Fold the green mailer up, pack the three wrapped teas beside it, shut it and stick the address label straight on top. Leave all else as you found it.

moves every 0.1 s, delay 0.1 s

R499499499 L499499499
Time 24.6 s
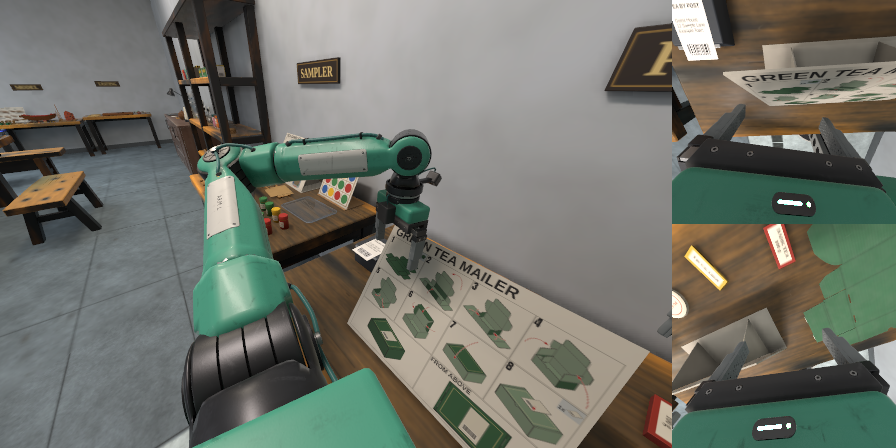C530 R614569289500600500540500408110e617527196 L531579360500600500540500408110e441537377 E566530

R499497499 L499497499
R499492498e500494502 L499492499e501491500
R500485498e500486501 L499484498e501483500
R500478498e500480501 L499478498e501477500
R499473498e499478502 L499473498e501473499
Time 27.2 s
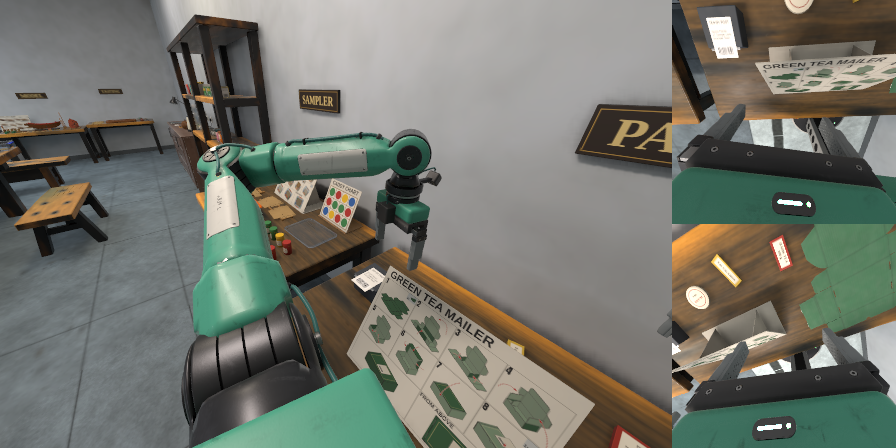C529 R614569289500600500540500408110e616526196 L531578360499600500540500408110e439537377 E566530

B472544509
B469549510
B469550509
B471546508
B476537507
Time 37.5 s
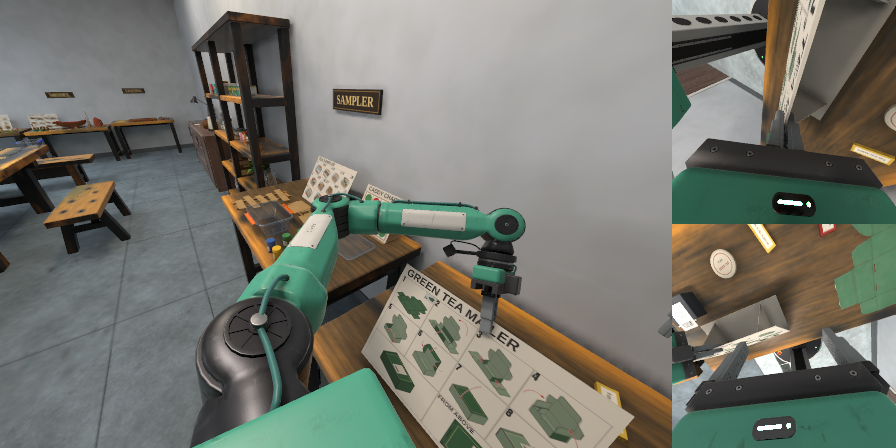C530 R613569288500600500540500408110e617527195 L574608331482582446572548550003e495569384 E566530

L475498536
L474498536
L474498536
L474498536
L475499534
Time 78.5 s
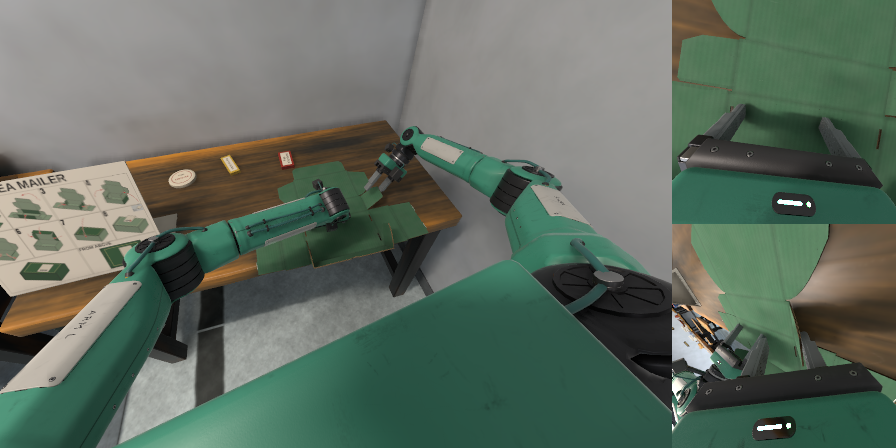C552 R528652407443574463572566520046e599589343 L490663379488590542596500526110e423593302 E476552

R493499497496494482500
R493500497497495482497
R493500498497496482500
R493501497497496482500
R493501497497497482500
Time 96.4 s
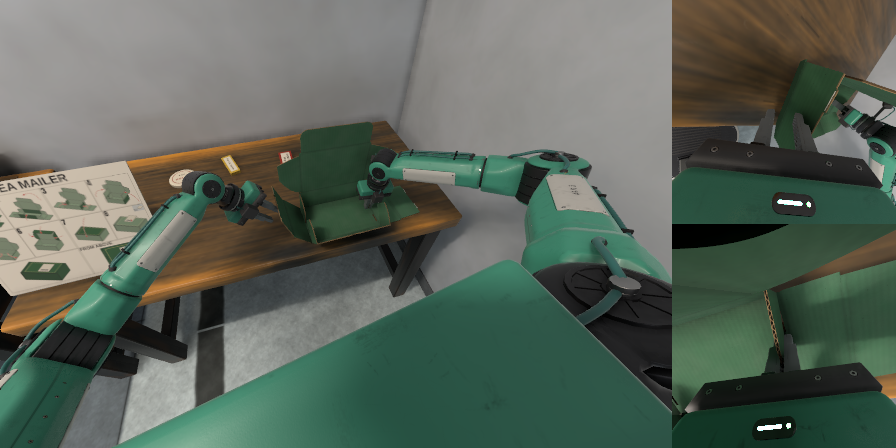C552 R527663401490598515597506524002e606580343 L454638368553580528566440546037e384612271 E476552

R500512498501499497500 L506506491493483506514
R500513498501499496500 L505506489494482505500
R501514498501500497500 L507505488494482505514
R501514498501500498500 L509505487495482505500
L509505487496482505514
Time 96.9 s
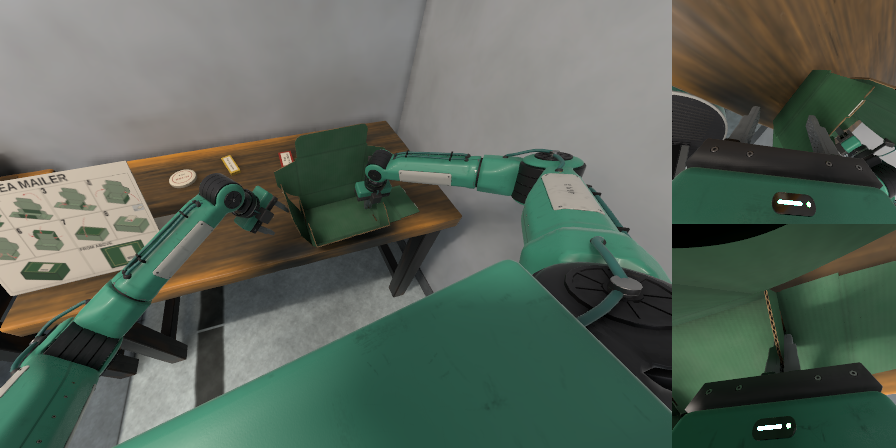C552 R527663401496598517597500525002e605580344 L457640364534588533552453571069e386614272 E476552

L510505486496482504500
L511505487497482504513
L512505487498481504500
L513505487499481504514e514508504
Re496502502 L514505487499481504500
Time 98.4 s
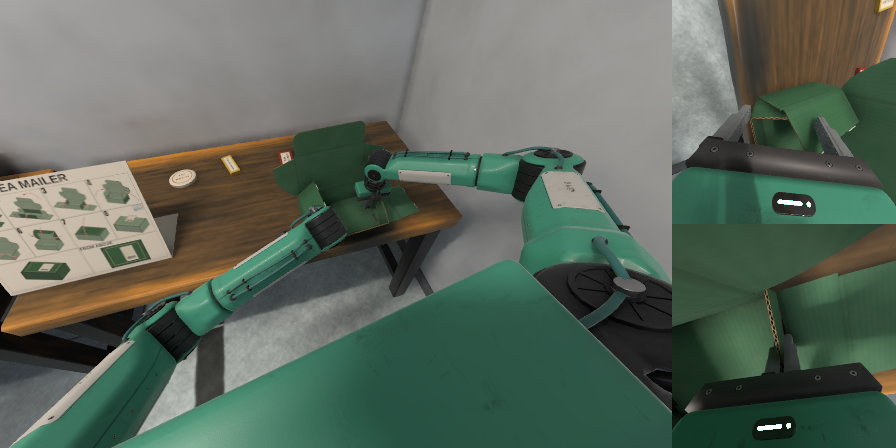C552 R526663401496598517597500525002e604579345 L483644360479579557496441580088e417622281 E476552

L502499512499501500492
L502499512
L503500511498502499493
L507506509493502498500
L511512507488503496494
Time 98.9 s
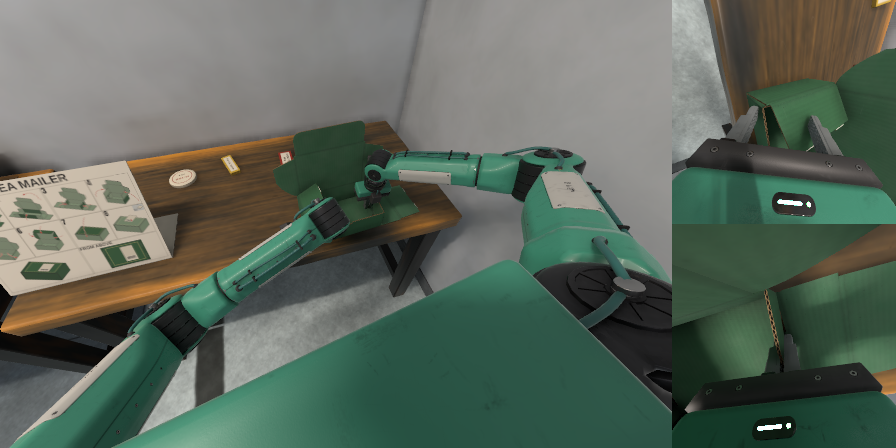C552 R526663401496598517597500525002e604579345 L484643365480580556496442581075e420620284 E476552

L512516506485505496500
L510518504483508497497e512492509
L506518501483511499500e507491509
L502517500484513499488
L496515496485513498500
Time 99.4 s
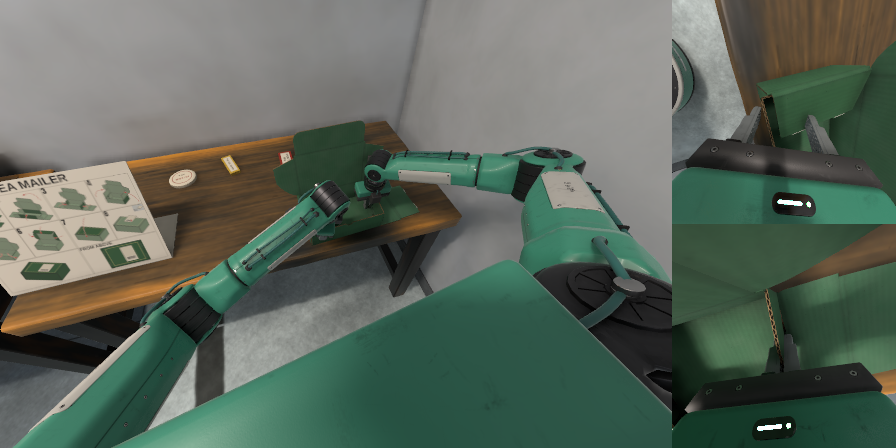C552 R526663401496598517597500524002e604579345 L489650367488593534505466594059e426617288 E476552

L490513495487511498500
L486512492487509497500
L486510490488507497500
L486508490488506497500
L487508490488506497489
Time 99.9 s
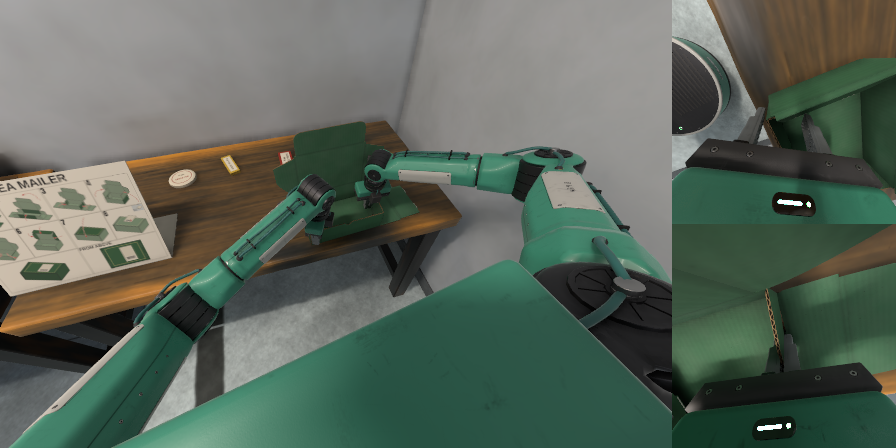C552 R526663401496598518597500524002e604579344 L484656363496599514520487597055e424616288 E476552

L490506492490506497500
L493506493492504498500
L494505494494502499487
hold
hold
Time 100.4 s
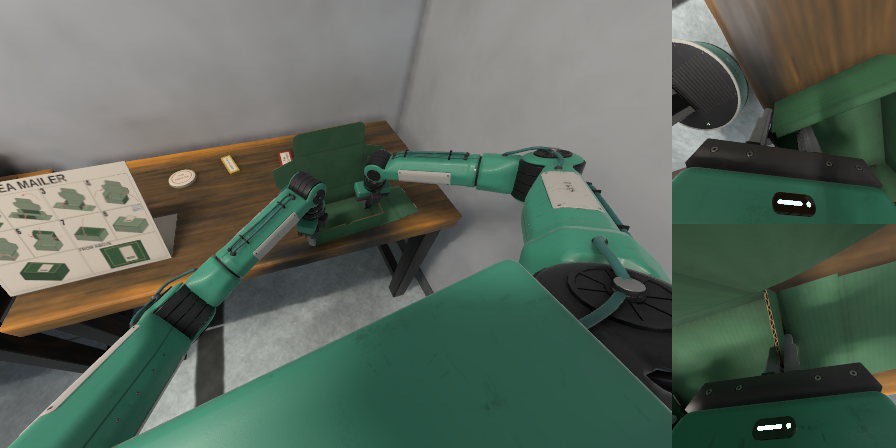C552 R526663401495598518597500525002e604579344 L482657361501600502528498596035e423616288 E476552

L495503497
L495503497498499501488
hold
L496503499
hold
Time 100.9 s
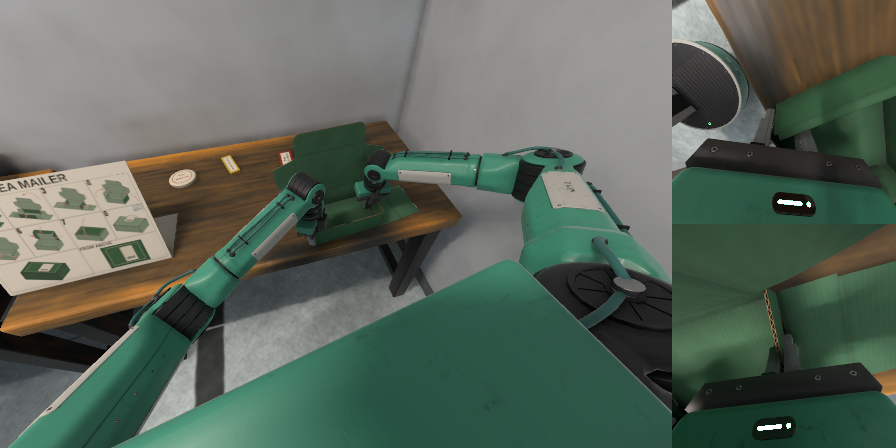C552 R526663401495598518597500525002e604579345 L482657360502600502528498596028e423616288 E476552

hold
hold
L496502500498499501505
hold
hold
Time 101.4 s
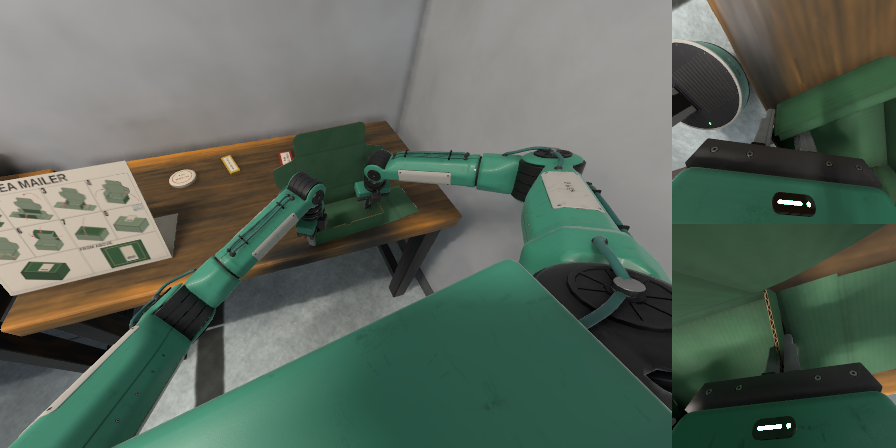C552 R526663401495598518597500525002e604579345 L482657360501600501527498596027e423616288 E476552

hold
L497504500499501501490
L497506500499503501500
L498509500498504502495
L498511500498505502500
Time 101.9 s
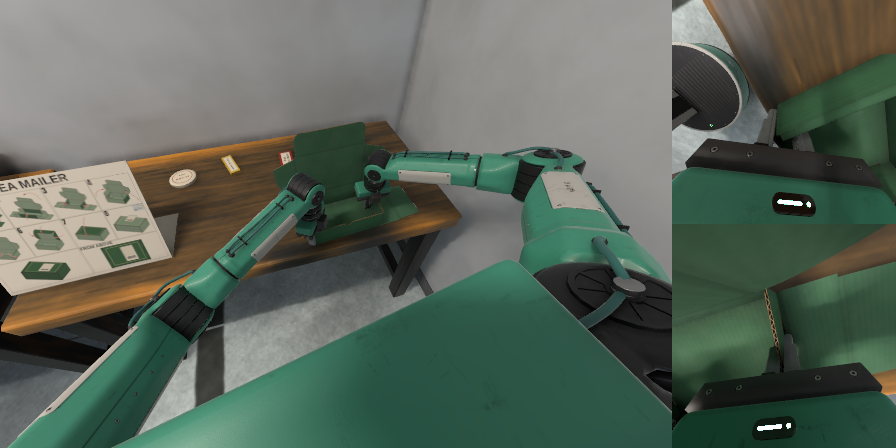C552 R526663402495598518597500525002e604579345 L482658360502600502531497595022e422616288 E476552

L498514499498506502500e499498502
L498516499498506502496
L498517499498505501490
L498517500
L498517501498500501491
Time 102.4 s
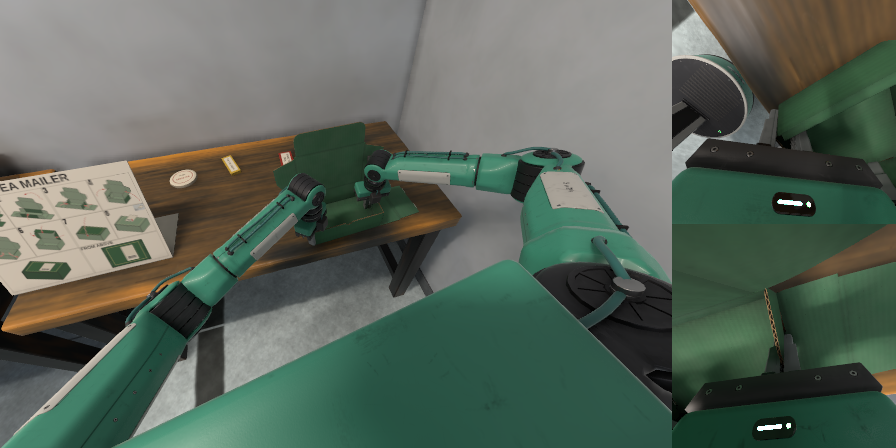C551 R526663402495598518597500525002e604579346 L482658360501600502540498591018e421615290 E476552

L498517501499499501491
L498517501499499501491
hold
hold
R501510498499500500521 L499511501
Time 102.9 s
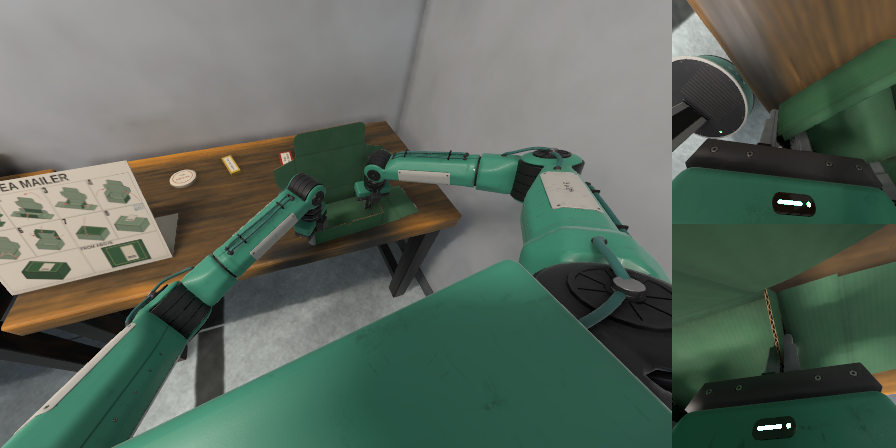C551 R526663402495598518597500525002e604579346 L482658360501600502541498591017e421615290 E476552

R501507498 L500506500500500500500
R502506498 L500505500501500500500
R506503499500500499500
R506484500500498500500
R505463500500495502500
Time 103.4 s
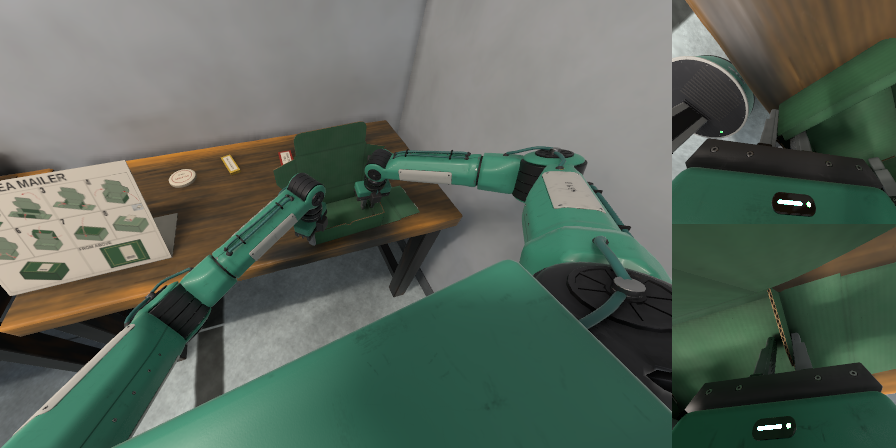C552 R526662400495598517597500525023e605579344 L482657359502600502542498591017e421615288 E476552

R503447501500494503500
R504447501499494503507
R512456502496496507500
R522468502493498511474e522486486
R531480503491500514500e525488482
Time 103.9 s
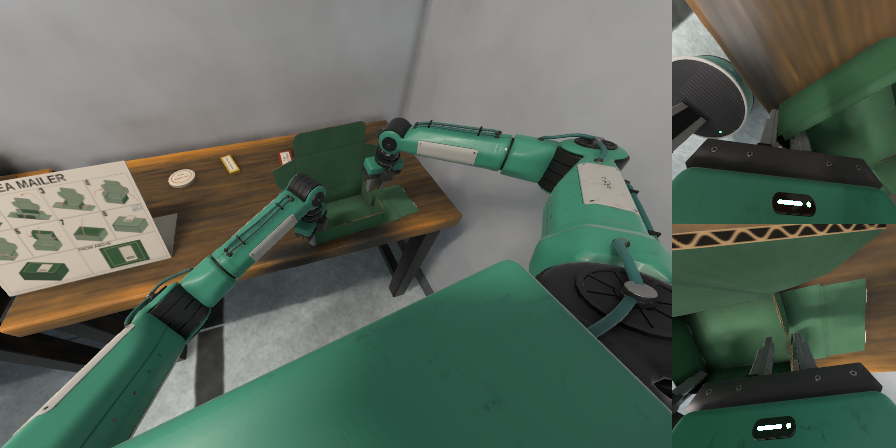C552 R531639401485598512594510533030e613571340 L482658359501600502541498591017e421615288 E476552

R535488505491502515500
R538496507490503516500
R539499509490503516500
R540501510490504516500 L498504499500500498500
R540503510490504515500 L498503499501500497500
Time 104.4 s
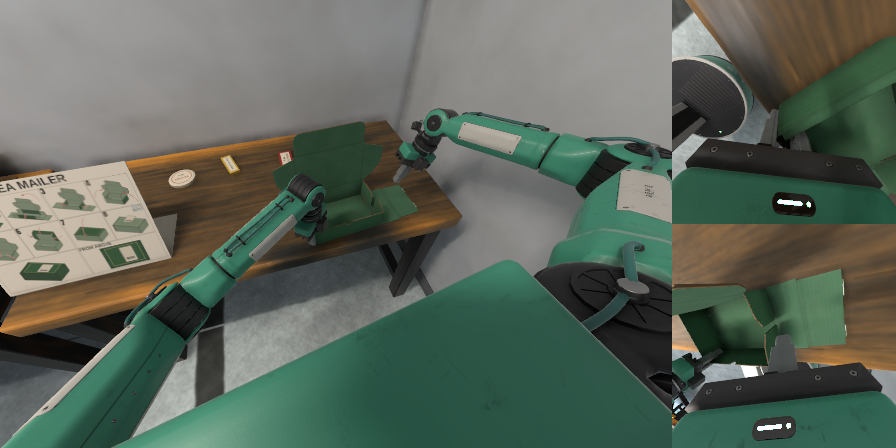C552 R550635405459591497588540526000e624567331 L482658359501600502541498591017e420615288 E476552

R541509511491503513500 L497503499502499496500
R542516512492502512500 L497502499502499496500
R540525513493502510500 L497501499502500496500
R535532512495502507500 L498501499502501496500
R517539506497501504500e479521515 L498500499502500496500
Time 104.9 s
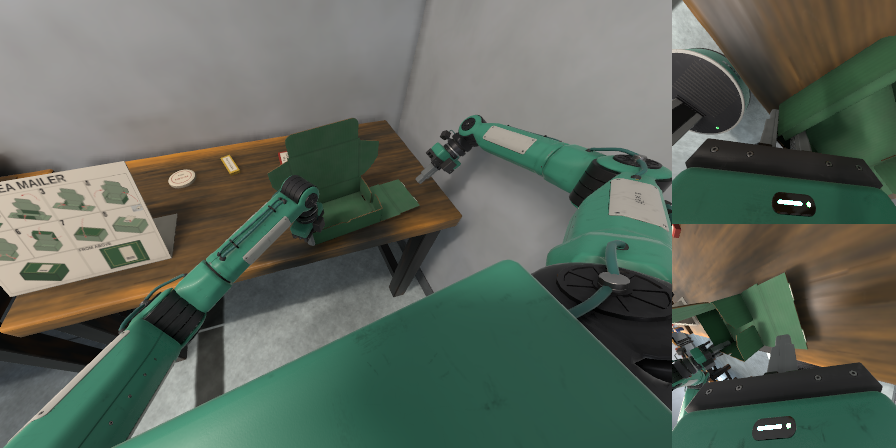C552 R571644411440578486577562514000e624572330 L481658358508600504540493591017e418617285 E476552

R500542499498500502500 L498499499502500497500
R493529497
R496511497 L498499499501500499500
hold
hold
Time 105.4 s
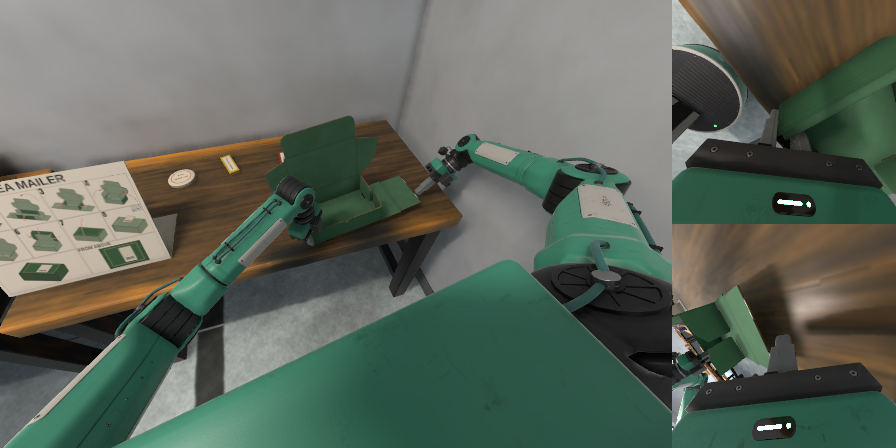C552 R572657411437576484575565512000e617580333 L481657358512599505540490591017e416618283 E476552

hold
hold
hold
L499499499
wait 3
R507481501
R511464503501500499500
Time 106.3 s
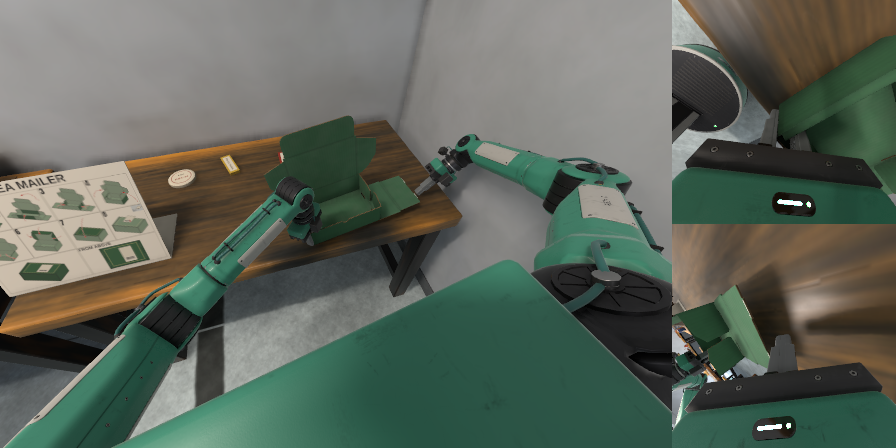C552 R573657411437576484576564512000e617580333 L480657358512599505540490591017e416618283 E476552

R498459497503499493500
R477466489505498488500
R465470485506497485500
R464473484506496484500
R465480482506495483500e499486504
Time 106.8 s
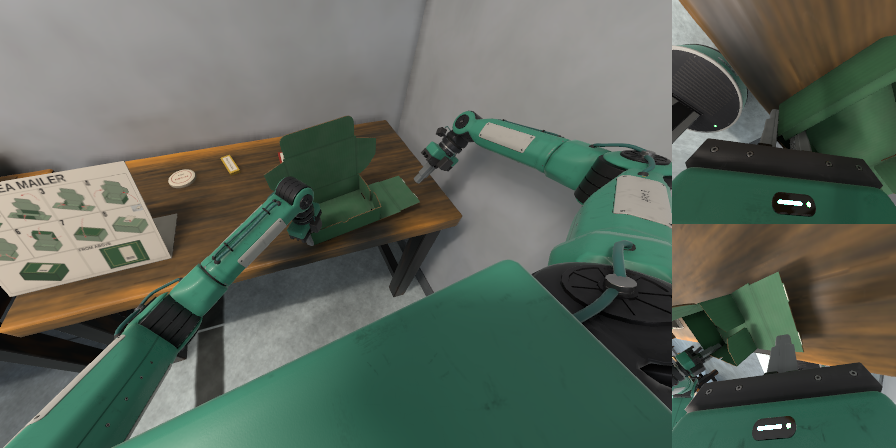C552 R565639409452587489585549518000e624570329 L480657358512599505540490591017e416618284 E476552

R468488479506495483500
R472496477505495483500
R475504475504495482500
R476508474504494482500
R477511474504494483500
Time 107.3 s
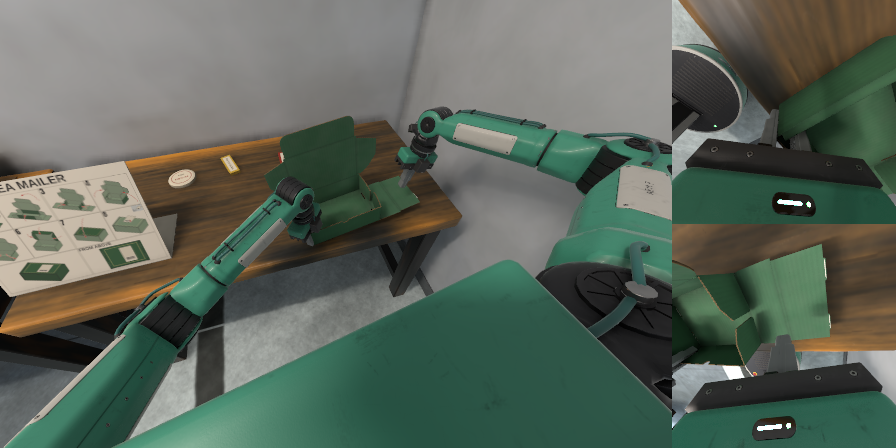C552 R551637398483598495594518530000e623566332 L480658358511599505540490591017e416618284 E476552

R478520479503495486500
R478529485502497490500
R472527494
R464518501e469512521
R458509498500500500500e469509520
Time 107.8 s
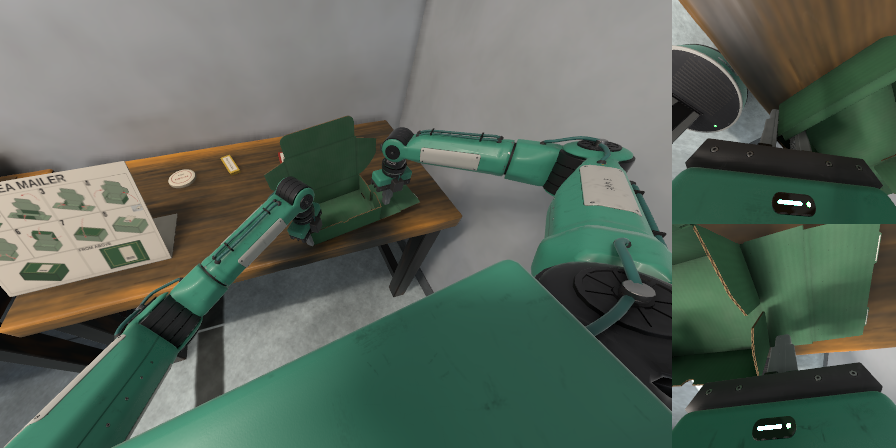C552 R538648391501600498593500536000e614571339 L481658358511599505540490591017e416618284 E476552

R459505490e473508516
R468503478
R480503469
R489502467
R493501471
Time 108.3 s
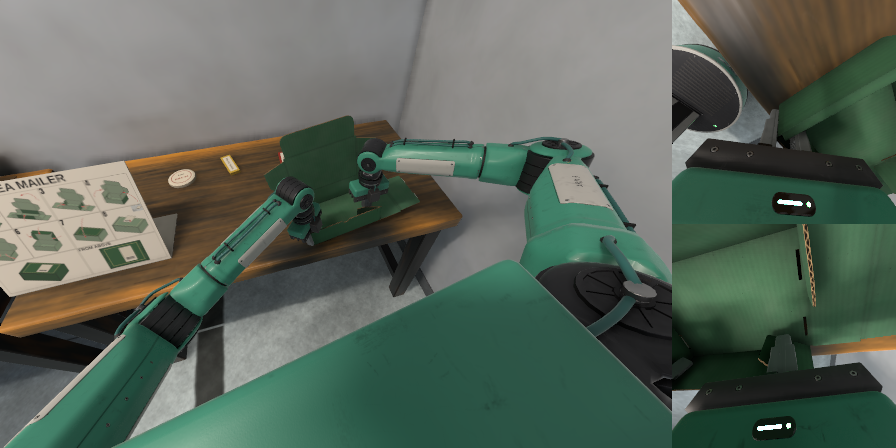C552 R522651382501600499593500536000e604574345 L481657358512599505540490591017e417618283 E476552

R496500483
R498497493
R499485503
R500469509
R503455511500501504500
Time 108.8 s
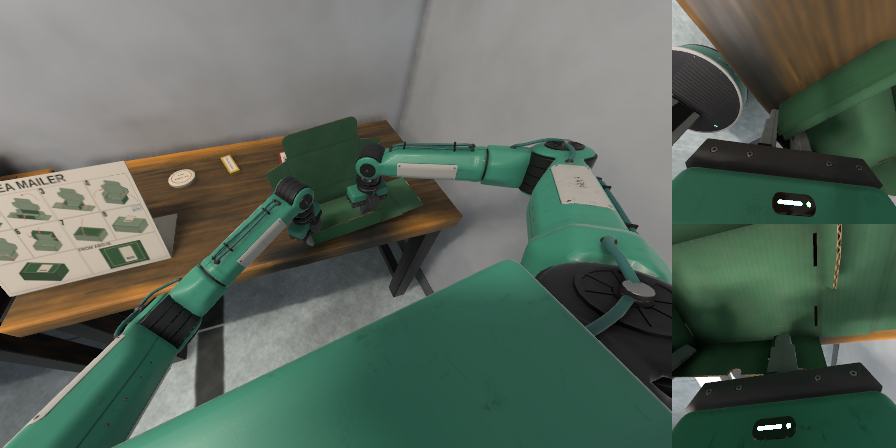C552 R521648378501600499593500536000e605575344 L481657358512599505540490591017e416618283 E476552

R508451510501503509500
R521463517500504512500e526483485
R533481526499504512500
R541495532497504512500
R543499532497504512500
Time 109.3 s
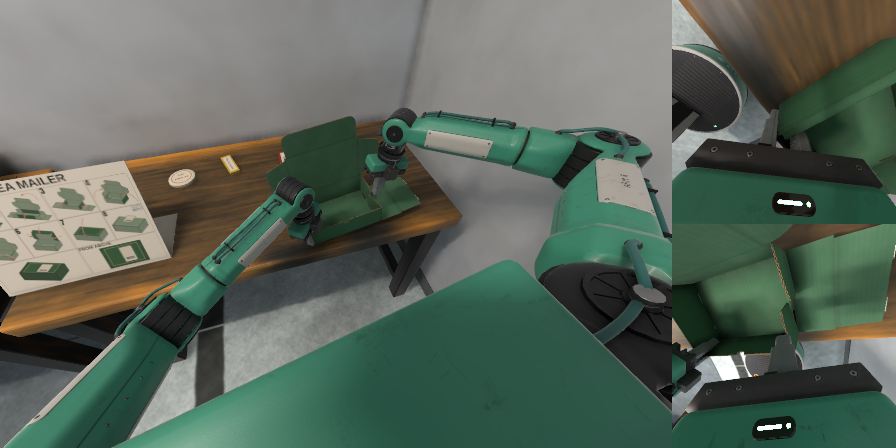C552 R531631388484599499594515531000e616567338 L481657358511599506540490591017e416618284 E476552

R543499532497504512500
R544499532497504512500
R544502531497504512500
R543506528496503513500
R543514522495503514500
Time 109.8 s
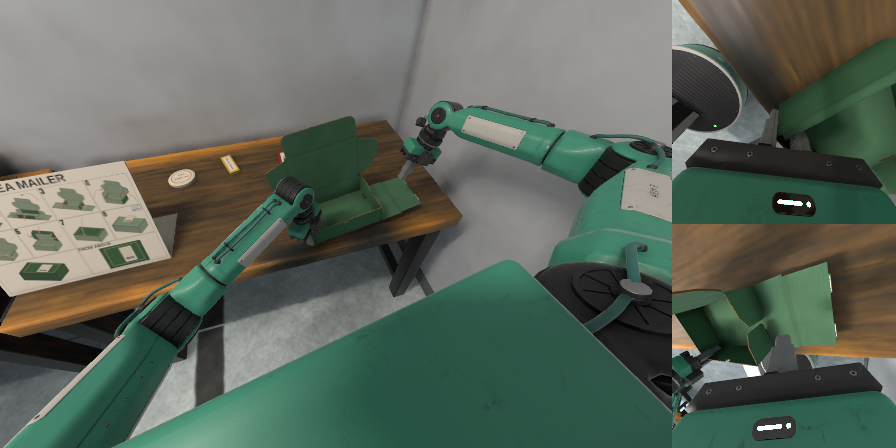C552 R554632405463593494590538523000e624566330 L481657358512599505540490591017e416618284 E476552

R542523516494503514500e496510502
R540530511493503514500
R535533508494502514500
R518541502496501510500
R501545497498501505500
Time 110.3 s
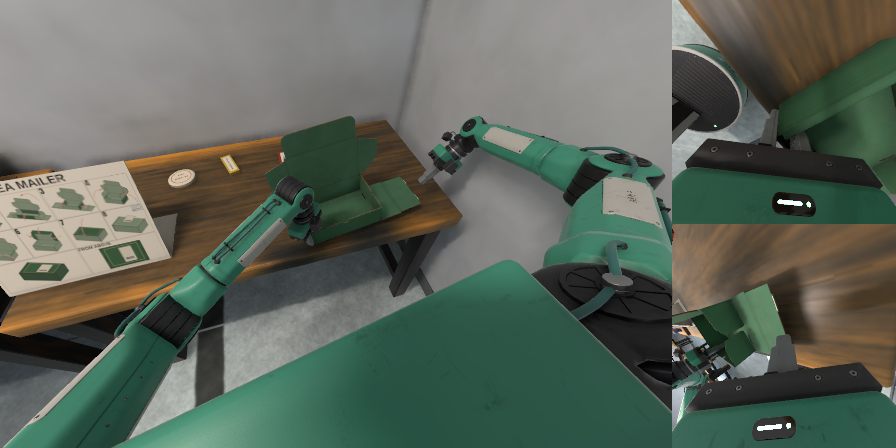C552 R574647412440578486578562513000e622573331 L480657358511599505540490591017e416618284 E476552

R493530496499501502500
R497511497
hold
hold
R489502497500499499500
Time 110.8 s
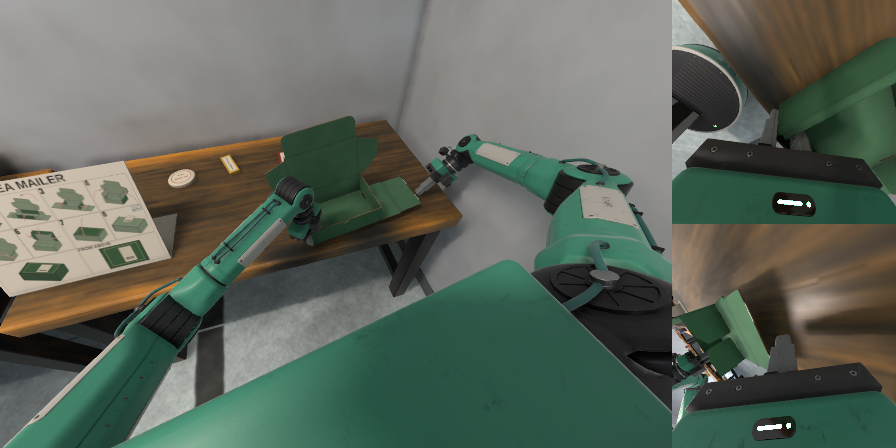C552 R573657411437576485576565511000e618580333 L480657358512599506540490591017e416618283 E476552

R479505495
R474499494
R478486494500499500500
R478470493e505486500
R474461490
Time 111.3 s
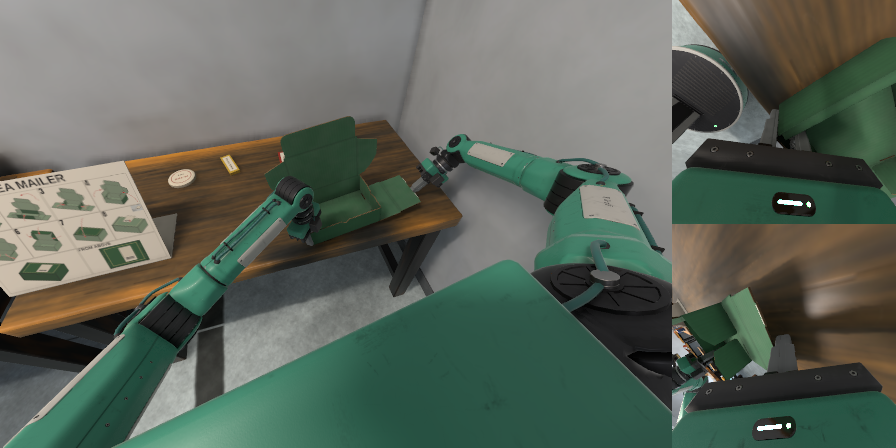C552 R563655410438577484576564512000e618580333 L480657358511599505540491591017e416618284 E476552

R471457488500500499500 L501500499500501501500
R467460486500500499512 L502501499500501502500
R463467485501499499500 L502502499500501502500
R459477483502497501539 L502502500500501502500
R459488483503495503500 L503503500499501502500
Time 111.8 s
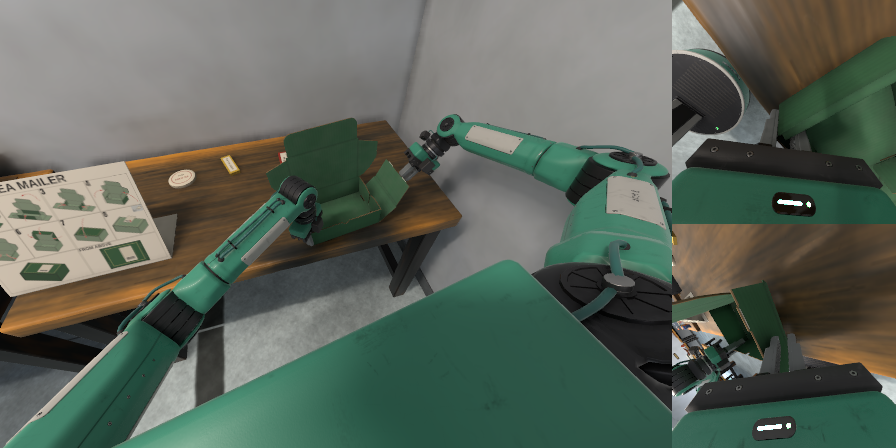C552 R547637404439578484577562514021e622572331 L480658358507600504540494592017e417617285 E476552

R460496484504494505526 L503504499499501503500
R462506486506492507500e492509505 L502504499499500503500
R465513488508492507507e491510506 L502505499499500503500
R471515492510494502500e491508506
R476513494511496496500
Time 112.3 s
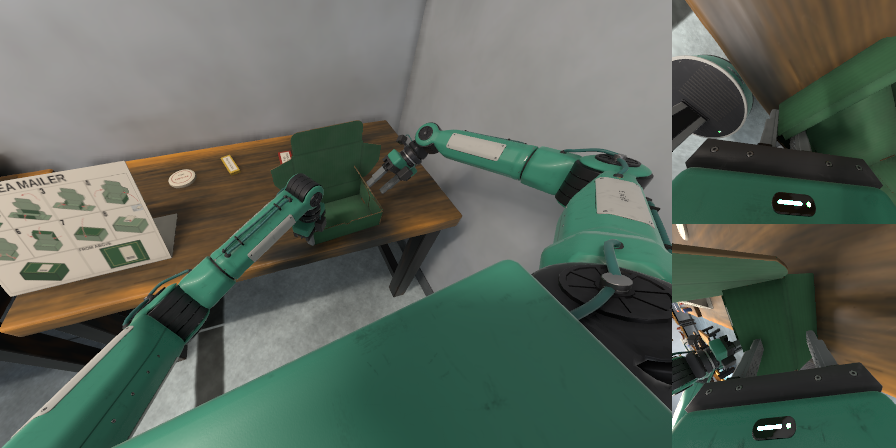C552 R528639397434574485568567529065e620574333 L481658359502600502540497591017e420615287 E476552

R484511497512499490500
R491509499511502486500
R496507501511503484500
R497506501511504484500
R498507501510504485500
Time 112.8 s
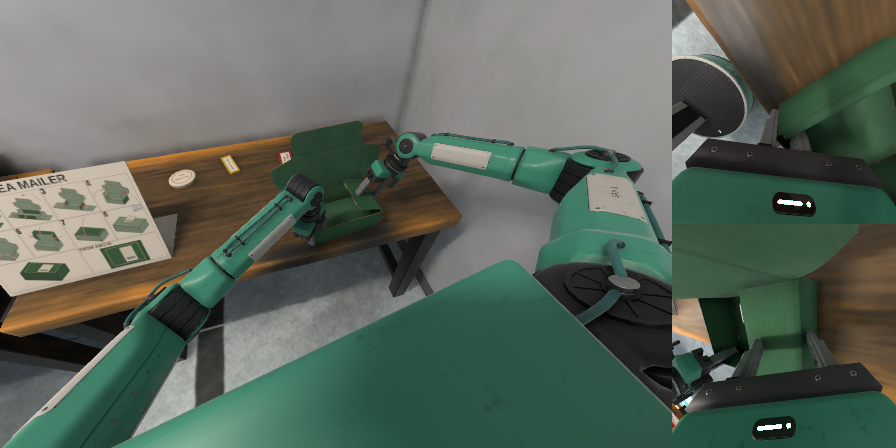C552 R522644397451587501580544541065e618574336 L481658359502600502540498592017e420615288 E476552

R498507501510504485495
R499507501511505485500
R500508500511505485493e488498510
R501510501511505485500
R501513502512505487487
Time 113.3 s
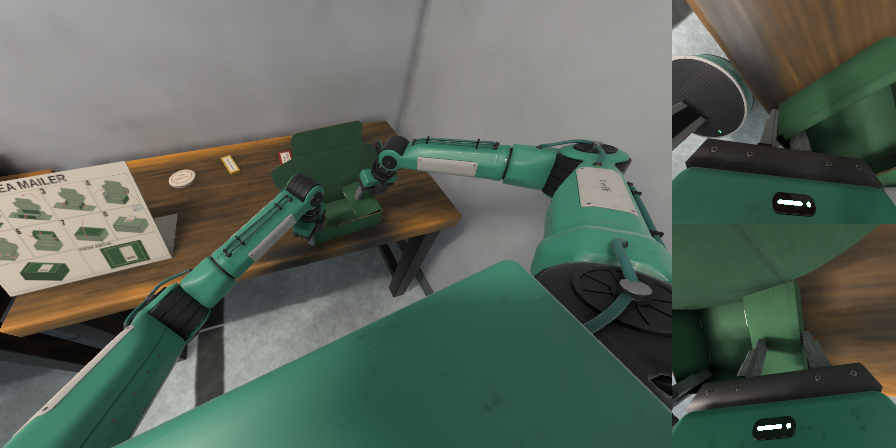C552 R522647398477595522591513539053e614572339 L481658359502600502540498592017e420615288 E476552

R503520504511504493500
R502526503508501498500
R502522502506500501500
R503514501505500502460
R505505500
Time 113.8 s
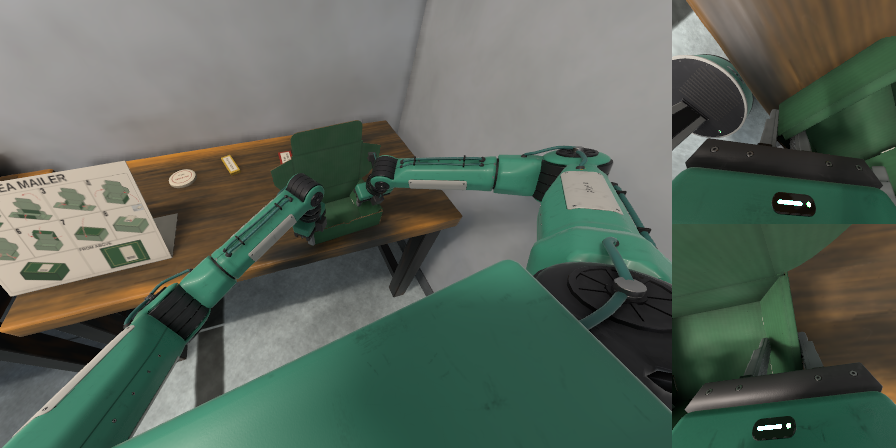C552 R524656400486591538593499535035e611576340 L481658359502600502540497592017e421615288 E476552

R502503497501500501500
R504502498501500500500
R506502498
R506502498501500499500
hold
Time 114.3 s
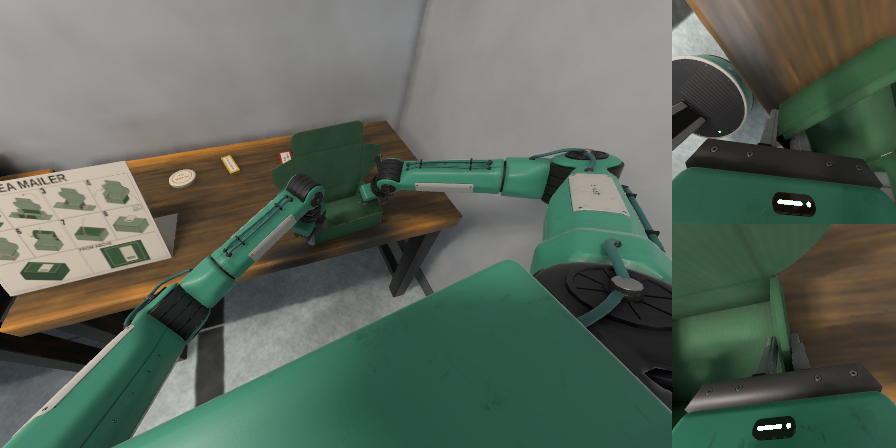C552 R526656400483590541593501536019e614576338 L481658359501600502540498591017e421615288 E476552

hold
R502503499
hold
hold
hold
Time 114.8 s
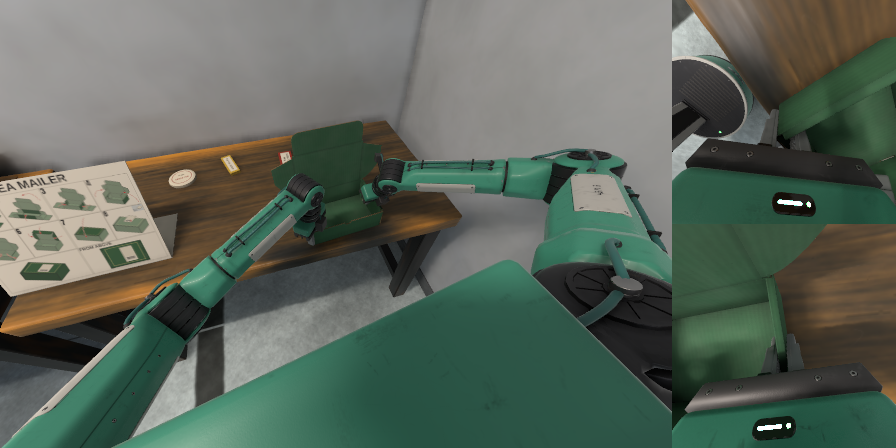C552 R527656401484590542594500535009e615575338 L481658359501600502540498592016e420615288 E476552

hold
R499509499500500499497 L501505499500500500505
R499515500502500498500
R499521502502501498500
R499524502502501498505 L501504499500500500518
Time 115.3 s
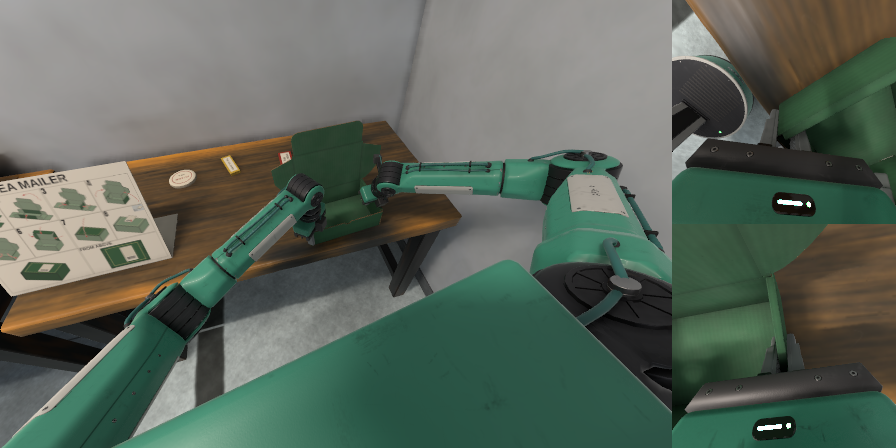C552 R527657402485589544593498535009e614576339 L481658360501600502540498592016e421615288 E476552

R500522501 L501501499
R500518500 L500498500500501500529
R501518500 L494497507501502501500
R501520500 L488501514502504503496
L487502516504508504500
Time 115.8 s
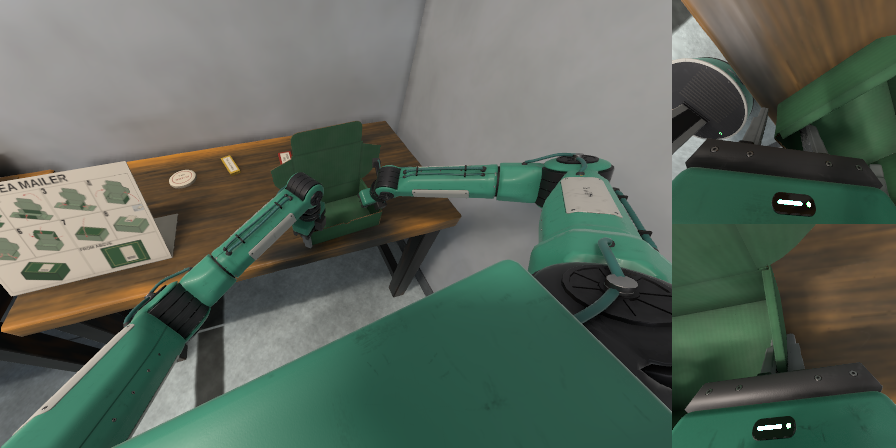C552 R526661402485589544593498536010e612578339 L480658361500600503542497591046e420615289 E476552

L490500515505513504500
L494499512506515505500
L496499510507516505500e491492504
Re494506503 L496500508507516505500
L495500509506516505495
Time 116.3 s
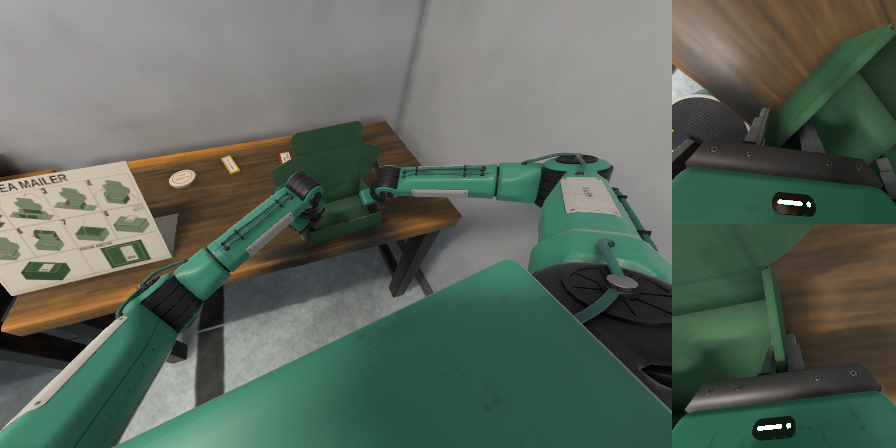C552 R526661402485589543593498536009e612578340 L476658368494599514563493577043e418611292 E476552

L496500509506516506500
L496499511507516506495
L495499512507515507495
L495500512507514508495
L495500513507514508495
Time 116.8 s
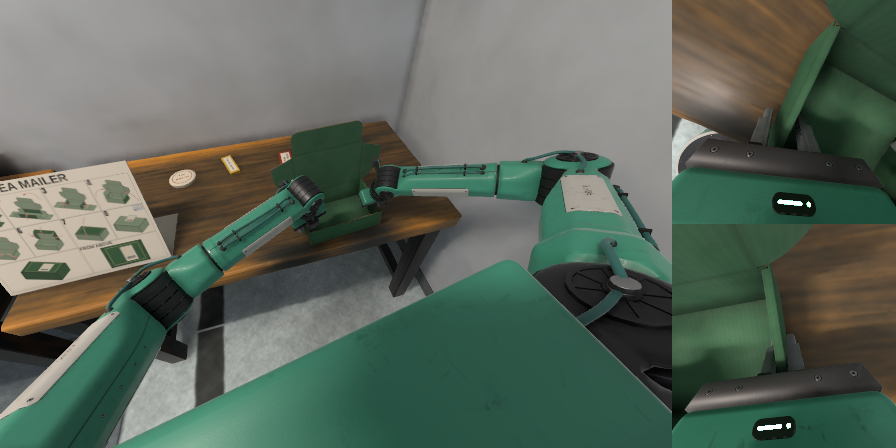C552 R527661402485589543593498536009e612577340 L474657373489595528583493555030e414608293 E476552

L494500515507514509496
L492500520508511510500
L492500522508508510495e503489508
L493500515505504507500
L495498506502501503495
